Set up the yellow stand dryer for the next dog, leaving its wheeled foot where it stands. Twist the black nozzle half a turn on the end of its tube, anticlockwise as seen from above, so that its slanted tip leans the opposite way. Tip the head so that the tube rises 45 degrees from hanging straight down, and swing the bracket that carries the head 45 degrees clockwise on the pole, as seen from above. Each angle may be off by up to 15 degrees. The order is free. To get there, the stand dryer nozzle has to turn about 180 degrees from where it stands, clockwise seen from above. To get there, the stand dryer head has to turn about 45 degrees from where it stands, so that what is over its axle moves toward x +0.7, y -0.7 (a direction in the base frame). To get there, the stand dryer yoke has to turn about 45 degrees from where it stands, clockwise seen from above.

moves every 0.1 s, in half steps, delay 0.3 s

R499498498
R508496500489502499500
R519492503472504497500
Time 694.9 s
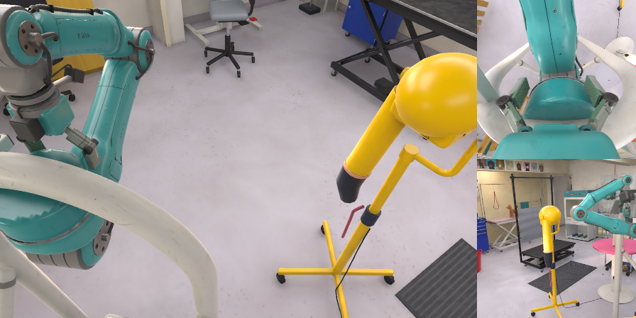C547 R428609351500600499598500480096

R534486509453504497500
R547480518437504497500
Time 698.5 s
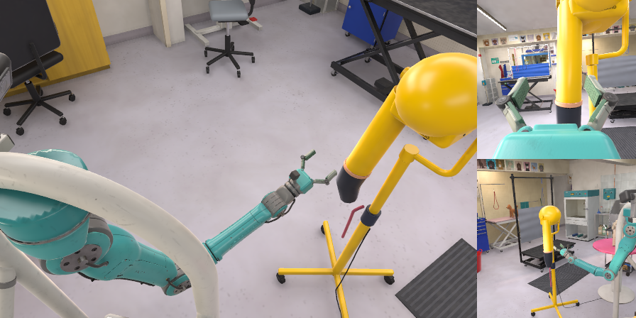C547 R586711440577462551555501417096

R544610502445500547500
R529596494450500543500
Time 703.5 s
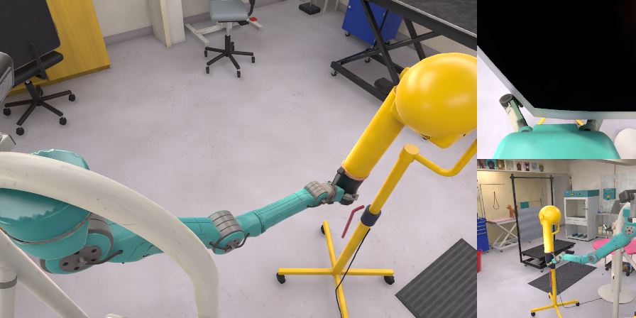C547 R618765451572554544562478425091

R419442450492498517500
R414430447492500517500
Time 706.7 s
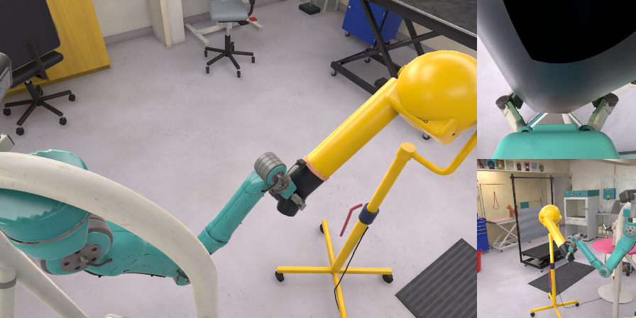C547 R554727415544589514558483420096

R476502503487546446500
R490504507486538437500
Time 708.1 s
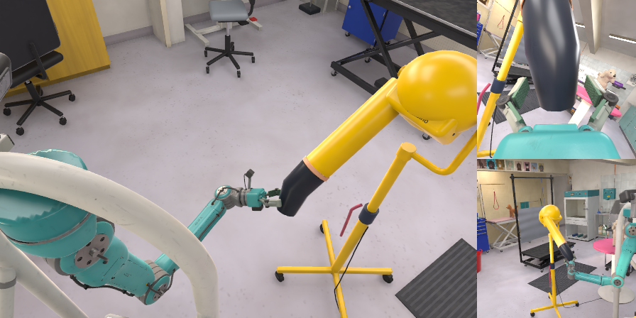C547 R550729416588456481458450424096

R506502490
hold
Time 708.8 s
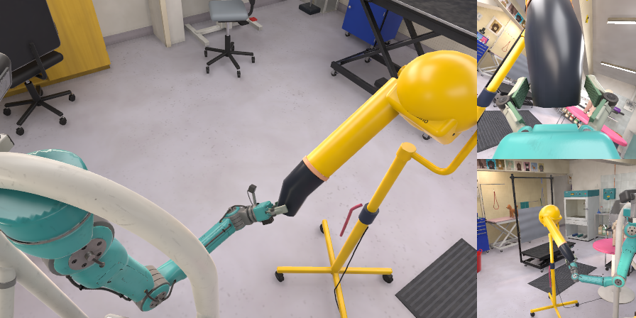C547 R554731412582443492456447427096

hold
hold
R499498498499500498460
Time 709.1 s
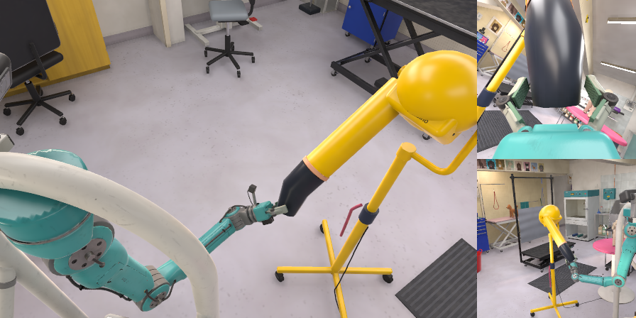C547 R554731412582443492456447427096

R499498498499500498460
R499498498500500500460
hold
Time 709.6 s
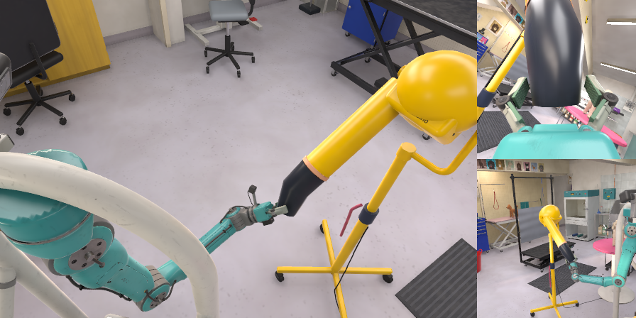C547 R554731412581442492456447428096

R499496498502500499490
R499496498502500499490
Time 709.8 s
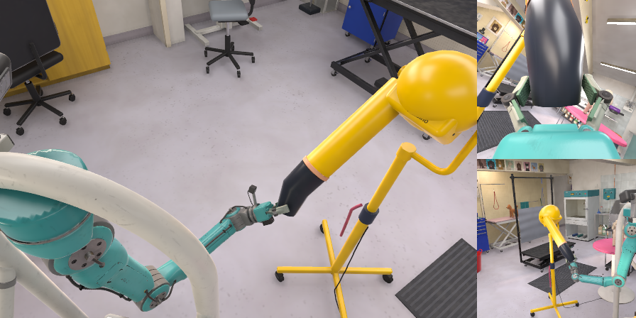C547 R554731412582443493456447428086

hold
hold
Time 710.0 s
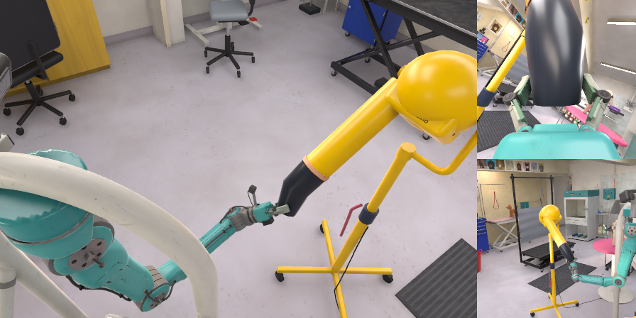C547 R554731412582443493456447427086

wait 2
R494484493493508498500
R485470485484516496500
R475452478471526494500
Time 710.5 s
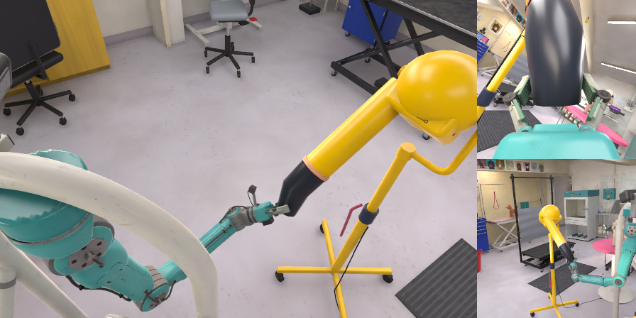C547 R554731412582443493456447427086

R467440472460536491500
R464422467451544487500
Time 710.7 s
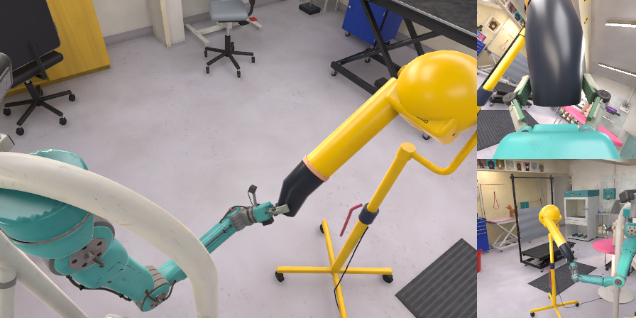C547 R553730410581441491451443434086

R458414470446550484500
R453414497448552484500
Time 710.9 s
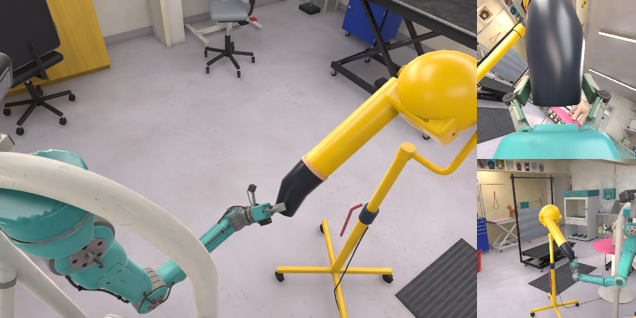C547 R550725408578438489442436450086

R452424528452554484500
R459438555455556481500
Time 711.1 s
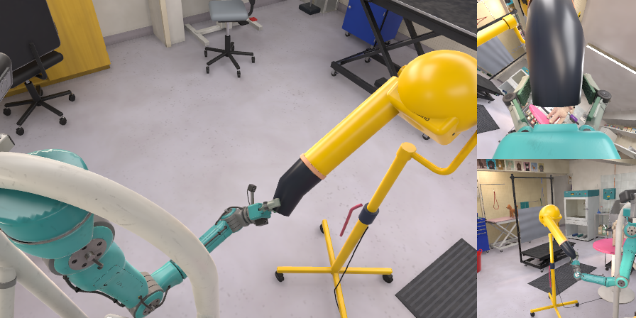C547 R545718404573433490432430477086

R466456572452558478500
R472464585450558479500
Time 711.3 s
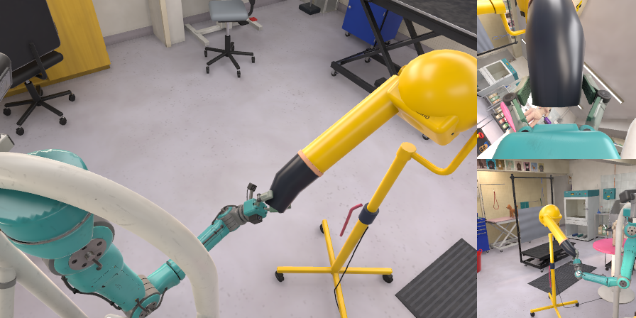C547 R539712407568428490428431506086

R476468590451558481500
R479476595449558483500
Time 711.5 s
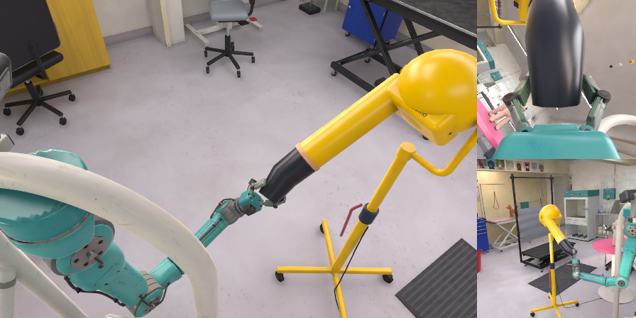C547 R535709415561422489428439535086

R482478597448558486500
R489478601447558488500
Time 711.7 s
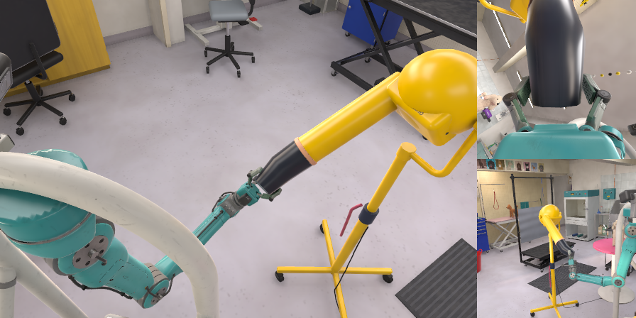C547 R532708424555417492436452561086

R493482602446558492500
R498486602445558495500
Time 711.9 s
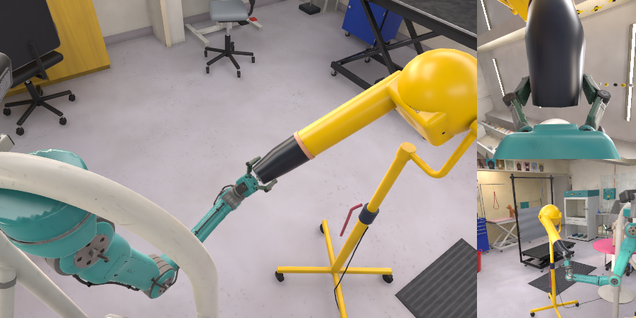C547 R530707435549413496451468581086

R504486603445558497500
R510490603446556501500
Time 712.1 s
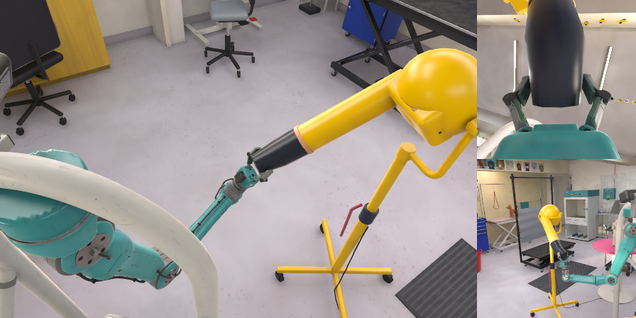C547 R529706446547412502471487595086

R516490599449556502500
R521492598449554504500
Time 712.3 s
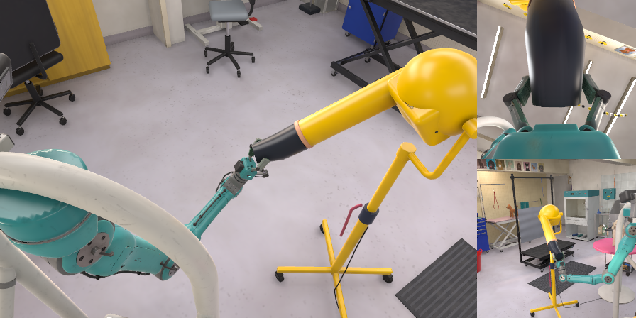C547 R530705457548413509493507600086

R527494594448554506500
R532496593448554508500
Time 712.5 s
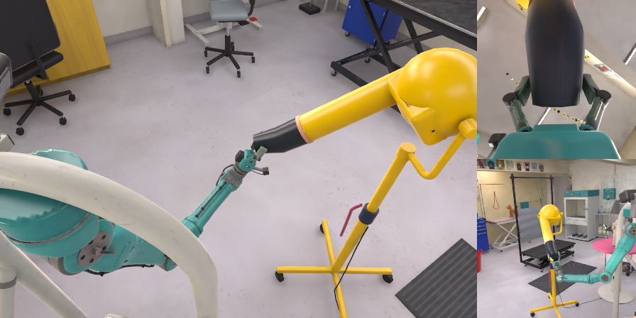C547 R531705468551415514515525596086

R538498589449554510500
R539498580453550511500
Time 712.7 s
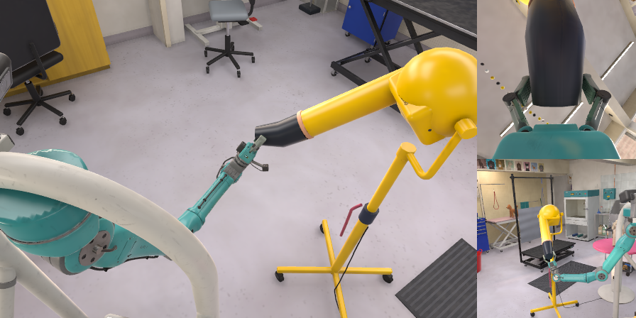C547 R534705478557420518533542584086

R536498569457544510500
R529496552467532509500
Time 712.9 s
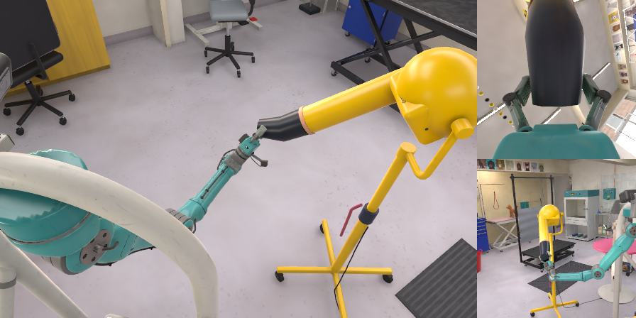C547 R538706488563425519548557567086

R522496535477522508500
R514494521485512506500
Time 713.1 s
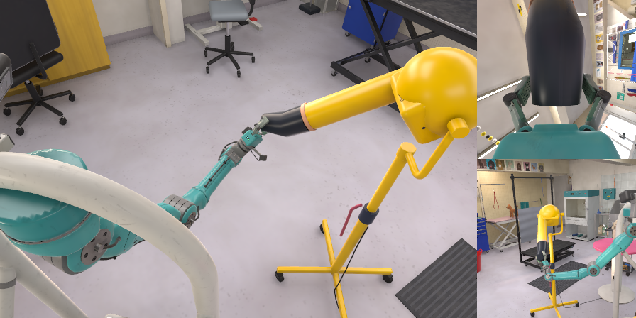C547 R542707496569430518556568548086

R507492510491504505500
R504492505495500504500
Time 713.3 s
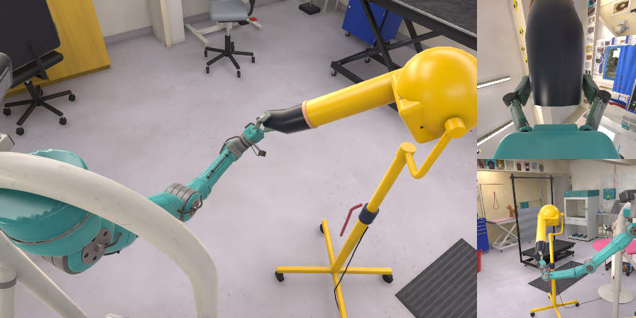C547 R545707499573433517558572537086

hold
hold
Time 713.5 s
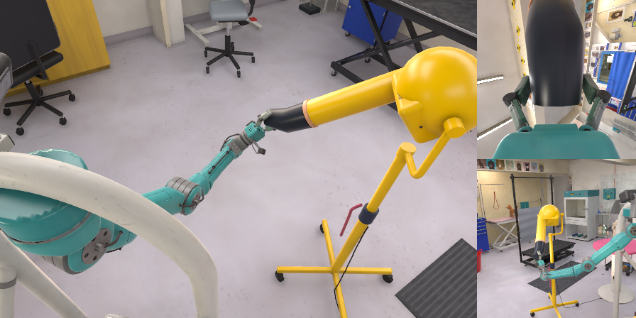C547 R545708500574434517558574533086

R499496502499498502510
hold
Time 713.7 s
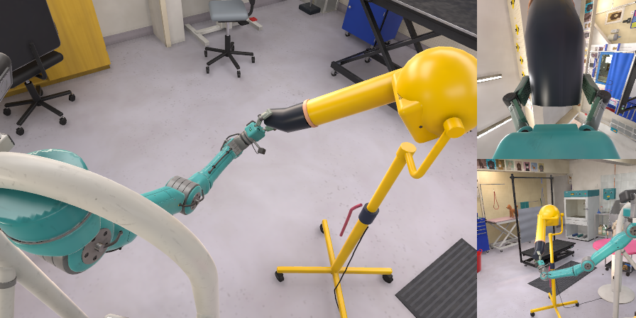C547 R545708501574434517559574533086

hold
hold
hold
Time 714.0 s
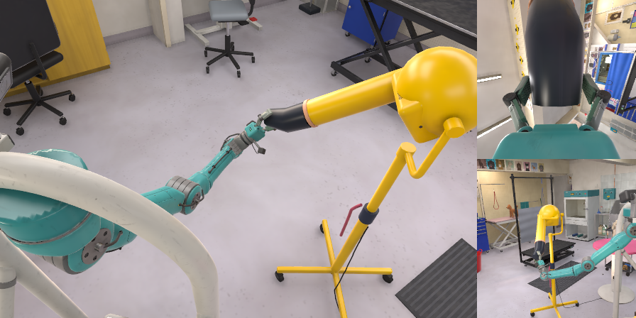C547 R545708501574435517559574533086

hold
R498502494
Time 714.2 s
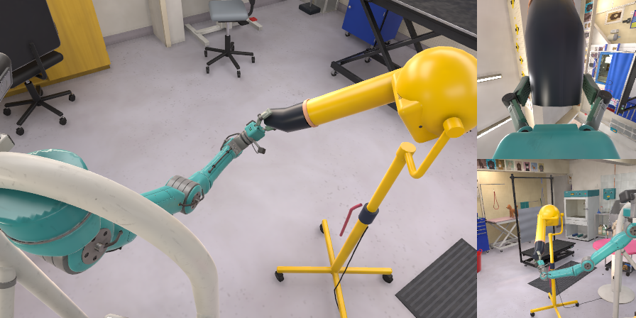C547 R545707501574435517558574533096

R488514487500502500500
R473528477502504499500
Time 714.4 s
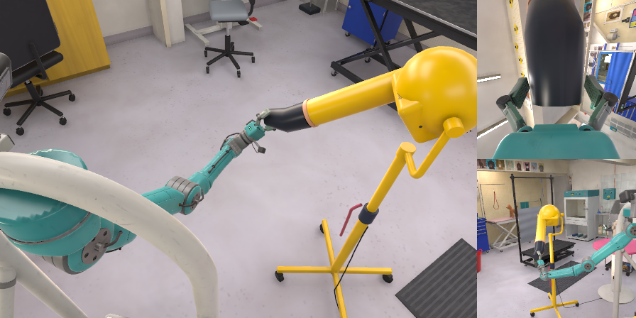C547 R545707501574435518558575533096

R447546467502504499500
R425560461502502499500
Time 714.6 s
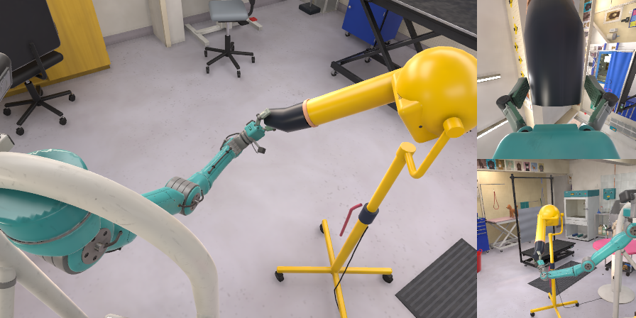C547 R545708501574435517558575533096

R411564463
R410556469500498500500
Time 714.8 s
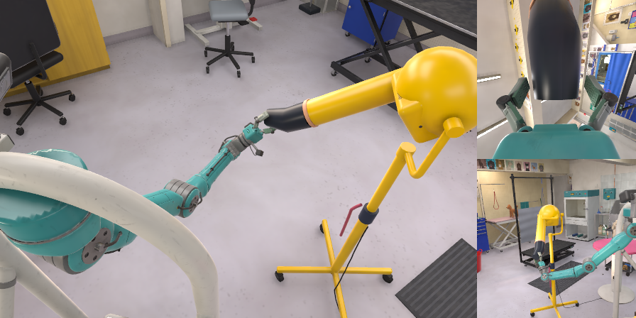C547 R541712498574435516558575532096

R425546476
R445534480498498499500
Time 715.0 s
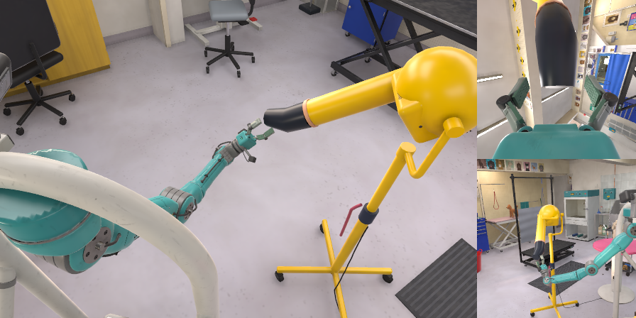C547 R532720494575435515558575532096

R470516490498498499500
R490502494
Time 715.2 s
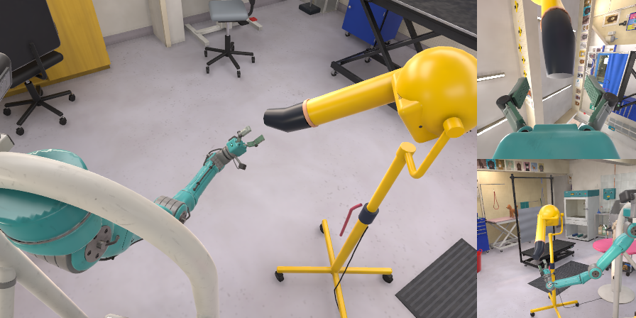C547 R523726491575436516558575533096

hold
hold
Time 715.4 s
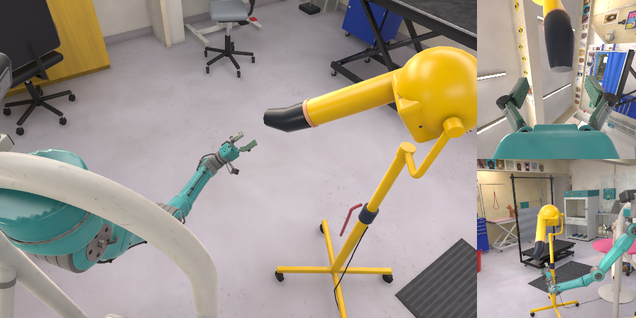C547 R517729489574435518558575532096

hold
R499498498
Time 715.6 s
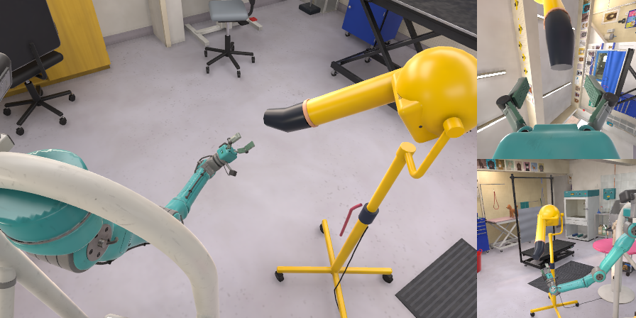C547 R517729489574435518558575532096

hold
hold
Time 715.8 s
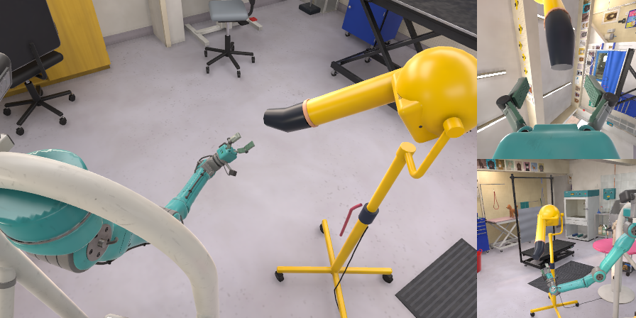C547 R517729489574435518558575532096

hold
hold
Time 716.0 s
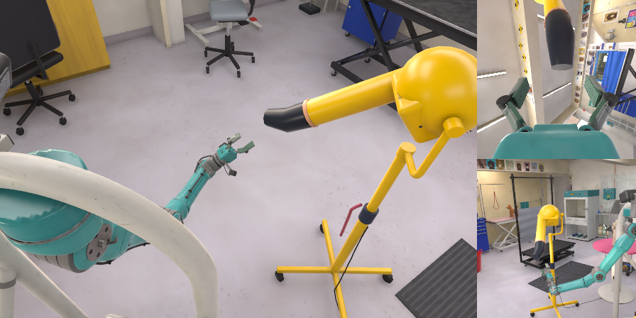C547 R517729489574435518558575532096

hold
hold
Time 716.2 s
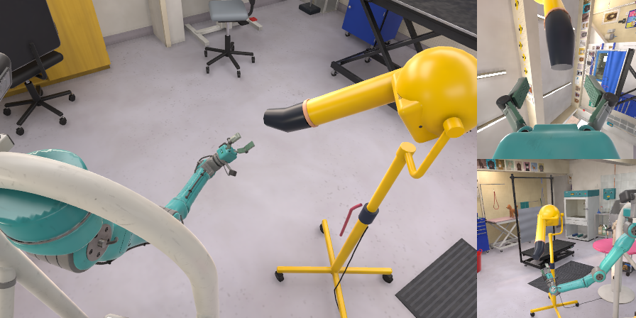C547 R517729489574435518558575532096

hold
hold
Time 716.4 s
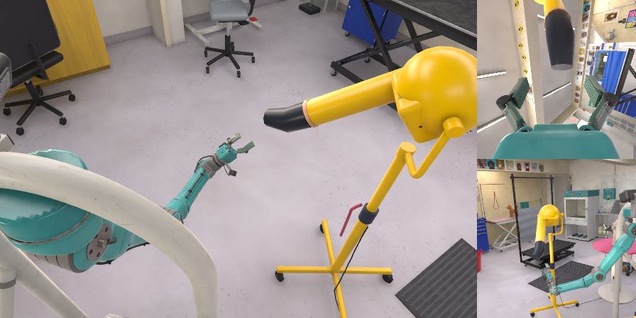C547 R517729489574435518558575532096

done
